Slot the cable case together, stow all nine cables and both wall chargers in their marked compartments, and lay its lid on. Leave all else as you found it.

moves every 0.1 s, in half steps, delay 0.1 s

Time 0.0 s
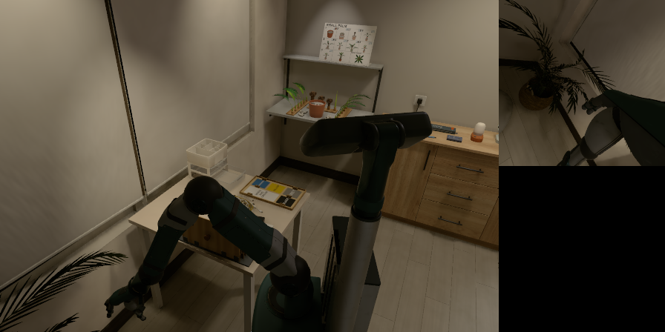C530 R398744434500600500401500514096t515488623i521606624m504606625e472616428

hold
Rm500498500
Ri498500500m500481499
Ri496500500m500456485
Ri495500500m501446462
Rm502460457
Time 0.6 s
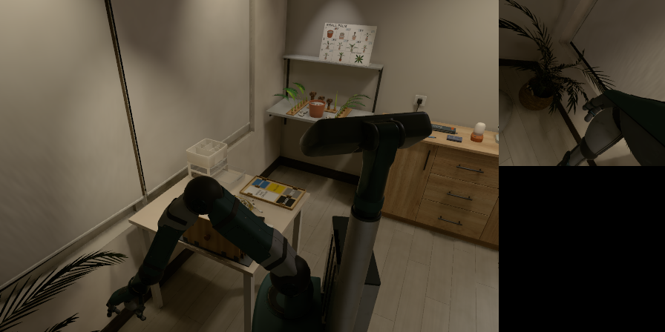C530 R398744434500600500401500514080t515488623i517606624m504560608e472616428

Ri498500500m502483470
Rm501496488
Rm500499494
Rt500501500i500499500m500500495
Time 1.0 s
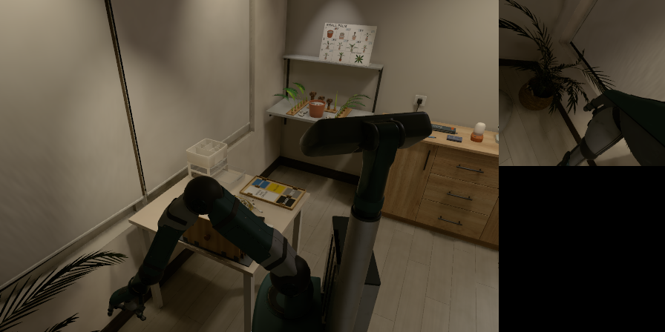C530 R398744434500600500401500514072t515488623i516605624m506544579e472616428

R514486523502502500500t500512501i500489501
R538466560506508501500t500513501i500487501
R555450587508510501500t500514501i500485501
R562448597508512499500t500513500i500486500
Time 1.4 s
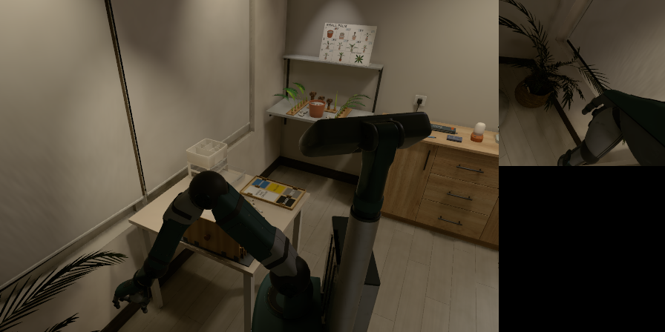C530 R402740442499600502402499518054t515500624i516593625m506544574e476613430

R559448598508512499500t500513500i500487500
R559448600510514500500t500513500i500488500
R561448603511514498500t500511500i500488500
R563448603509514498500t500509500i500488500
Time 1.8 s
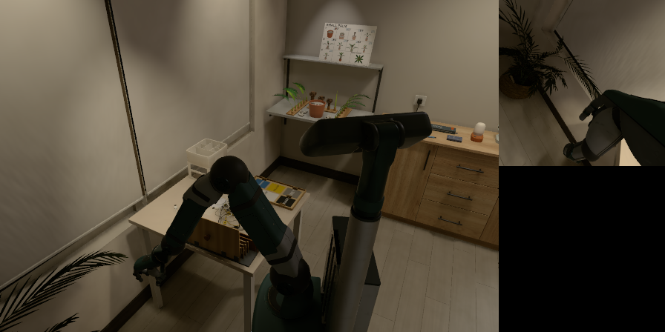C530 R414729461499600508404497526030t515515625i516576625m506543574e489605435

R563448601509516498500t500509500i500488500
R563450601511516498500t500509500i500488500
R567456602511514496500t500510500i500494500
R570462604511516496500t500511500i500494500
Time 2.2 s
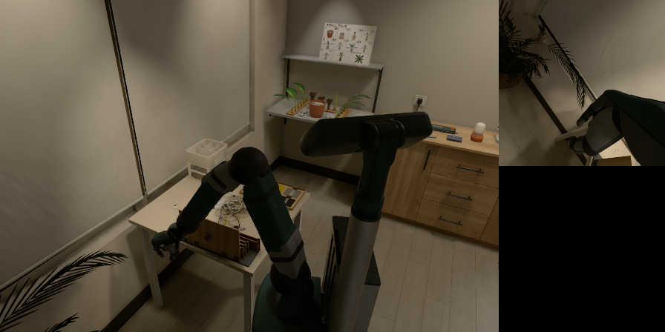C530 R428718483502599516407496537009t515528625i516561626m506543574e503599437

R577472603511516494500t500502499i500496499
R581482602511516494500t500502499i501493499m500500497
R585492601511516494500t500502499i500498499m500501500
R588498599511516494500t500505499i500498499m500500499
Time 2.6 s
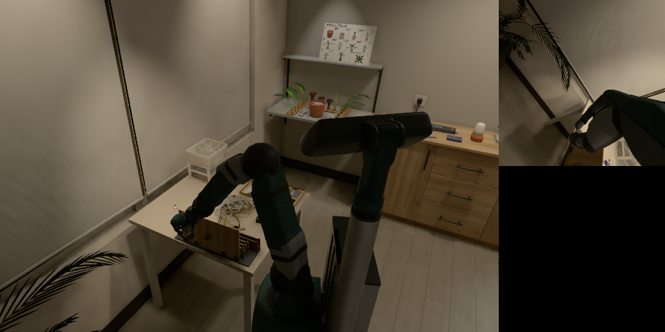C530 R441713501507598521411496546002t515532624i516555625m506544572e509598438

R588500599512516492500m500500498
R588500599510516492500t500502500i500499500m500500497
R588500597510516492500m500500497
R590500598510514492500t500500501i500503501m500500503
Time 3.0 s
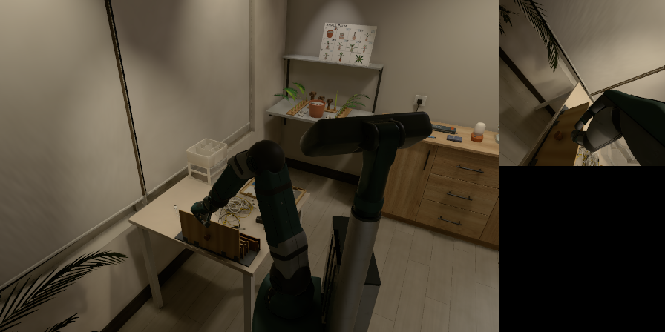C530 R458713520514595526417497555000t515536623i516554624m506544571e512599443

R590500598510514490500t500501500i500500501m500500503
R590502598510512490500t500498501i500503501m500500504
R588502597510512490500t500500501
R588502597510512490500m500500501
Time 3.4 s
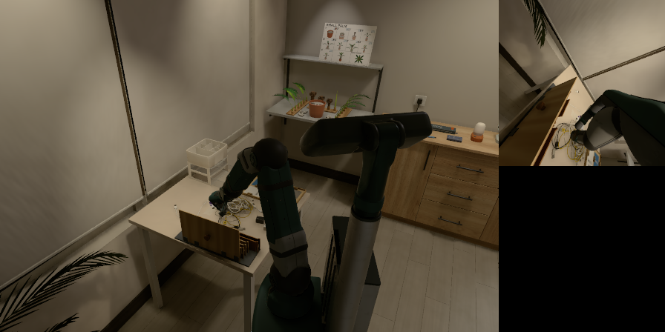C530 R477713542523592531423498563000t515535624i516557625m506544574e515602453

R588500597508510489500t500501500i499501500
R588500597508510489500
R588500595508508489500
R588502595508508487500
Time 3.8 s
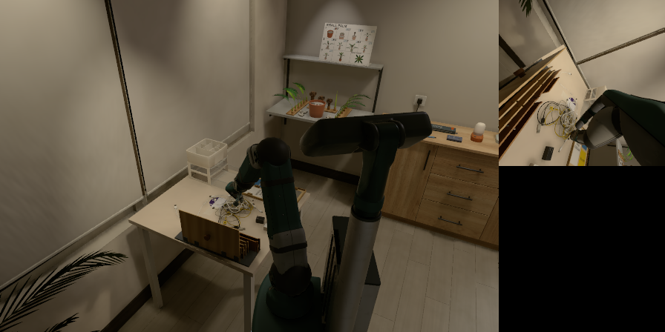C530 R492713559531589533427500568000t515536624i516557625m506544574e517605460

R589504593506506487500
R589506589506506487500
R590508586506506487500
R591510582506506489500
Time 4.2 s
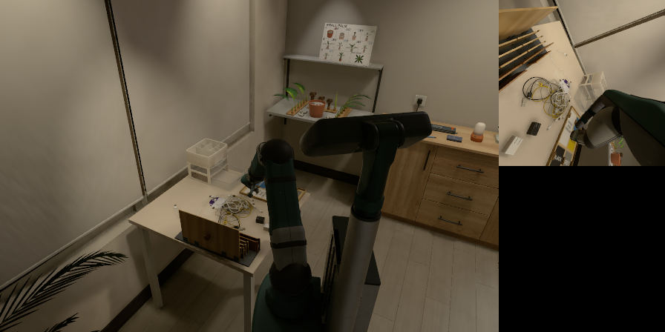C530 R510714577539585535430503571000t515536624i516557625m506544574e521611471

R592514576506504487500
R593518572506504487500
R593522570504504487500
R593522568504504489500
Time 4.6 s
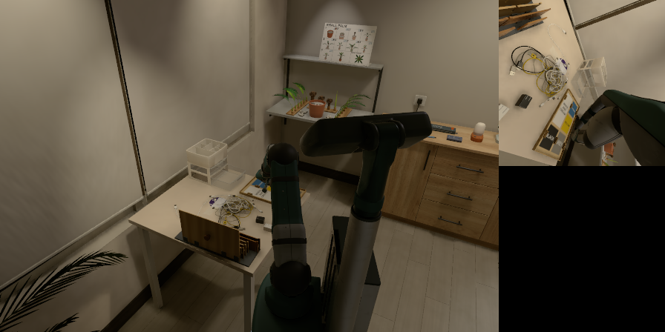C530 R531717595549579537433507574000t515536624i516557625m506544574e528622483

R593522568504502487500
R591522568504502487500
R591522567504502487500
R592522566504502487500
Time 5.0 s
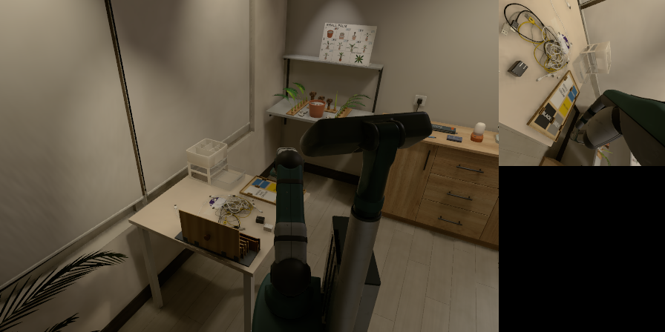C530 R549721608556574537435511575000t515536624i516557625m506544574e535634492

R570516549
R534508525501500494500
R509502506
hold
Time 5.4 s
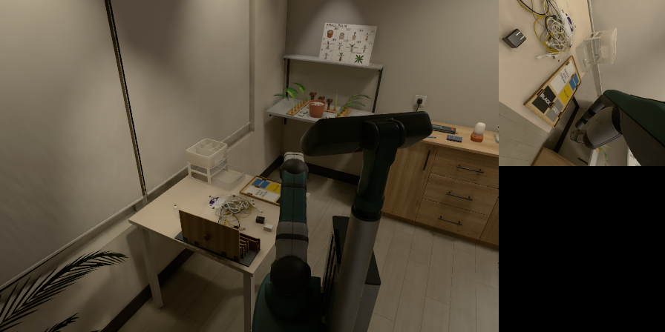C530 R559723615559571538436514575000t515536624i516557625m506544574e539642496

R500502500502500500500
B499500504
B497500514
B495500529
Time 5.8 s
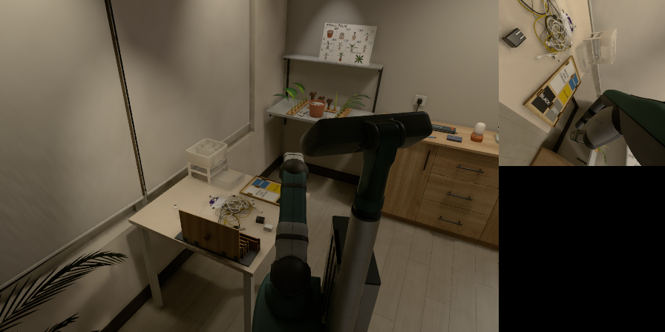C530 R558724615559571538435513575000t515536624i516557625m506544574e539642496

R498498500 B492500544
B490499556
R498500500 B487499566
R498500499 B486499572
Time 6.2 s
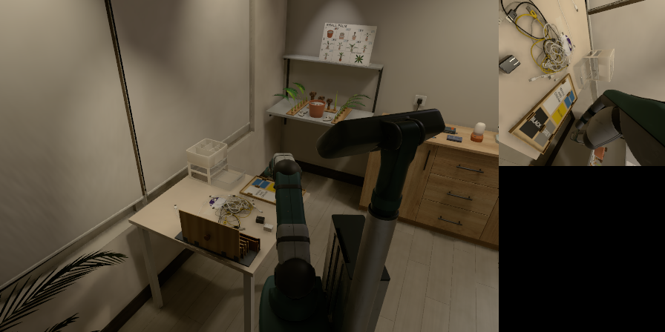C530 R534723615553571546426513566000t515536624i516557625m506544574e533642495

B485499577
B485499578
B486499577
B487499572
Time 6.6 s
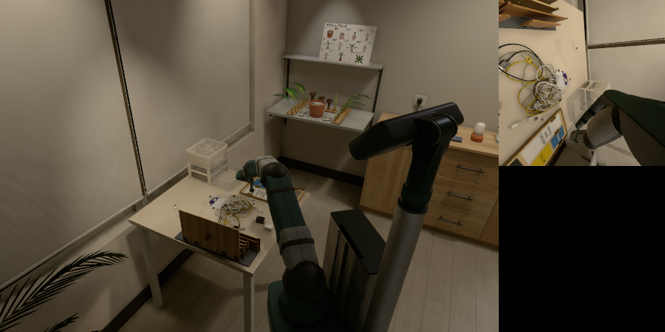C530 R493723606541571558412513546000t515536624i516557625m506544574e520642488

B488499564
B490499553
B492500540
R500500500 B495500527
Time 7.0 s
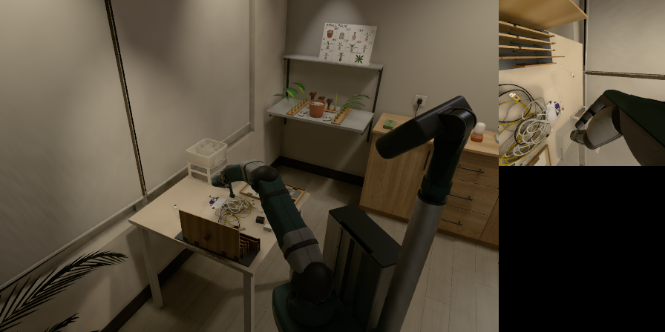C530 R468723595531571563406513531000t515536624i516557625m506544574e513642483

R501500501 B497500513
R504500501 B497500505
B494500504
B489500508
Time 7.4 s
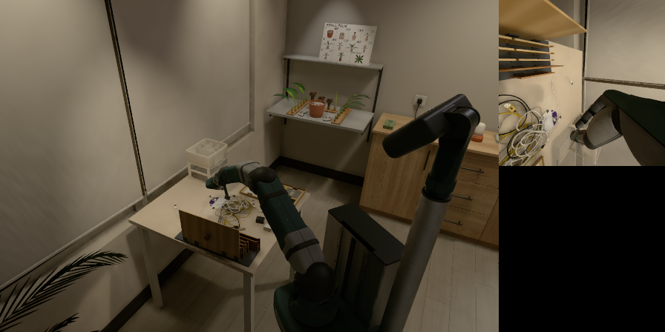C530 R465723593529571564405513529000t515536624i516557625m506544574e513642483

B483500513
B478499518
B473499522
R497500500 B469499524
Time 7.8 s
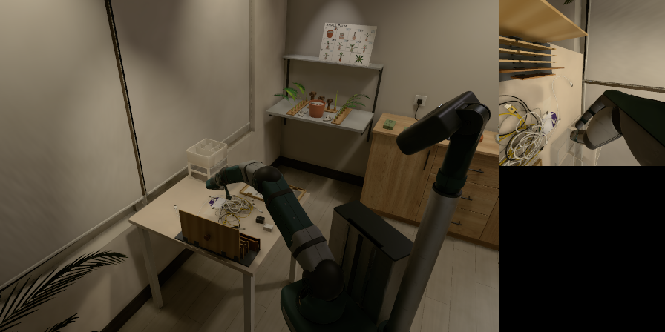C530 R464723592526571566404513524000t515536624i516557625m506544574e518642484

B464499527
R500500500 B459499532
B454498536
R502498499 B450498539
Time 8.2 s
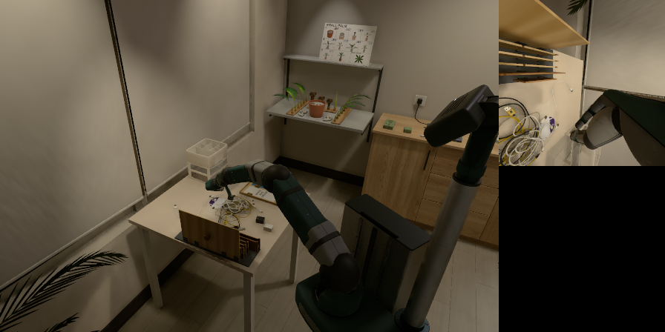C530 R464723590520571568402513515000t515536624i516557625m506544574e527642487

R499500498 B447498542
B443498544
B440497548
B436497551
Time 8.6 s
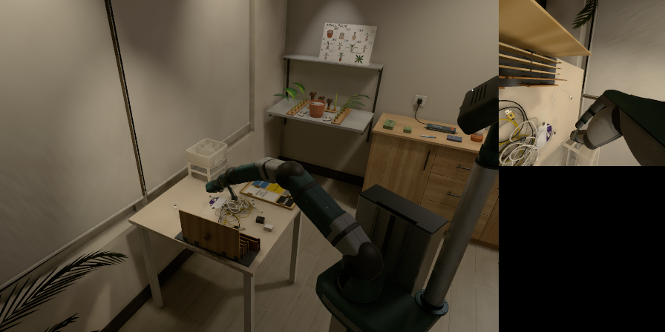C530 R463723588512571570401513504000t515536624i516557625m506544574e535642491

B433497553
B430496555
R500500500 B428496558
B426496558
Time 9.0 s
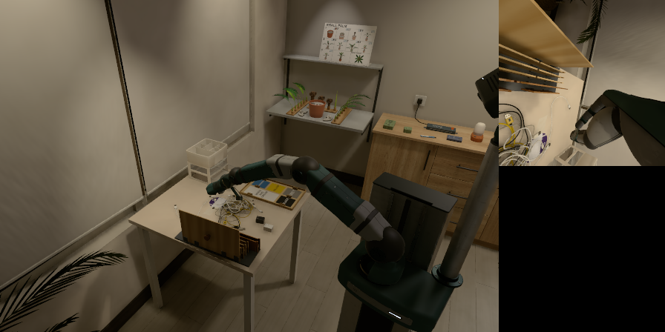C530 R463723583500571571402513486000t515536624i516557625m506544574e552642502

B425496558
B423495561
B422495562
B421495562
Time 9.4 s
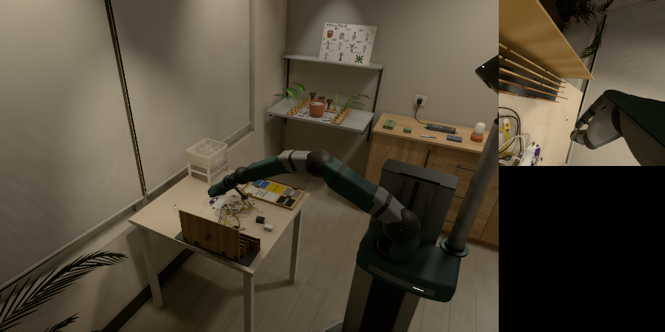C530 R463723578487571569406513469000t515536624i516557625m506544574e565642515

B421495561
B421495561
B421495562
B421495562
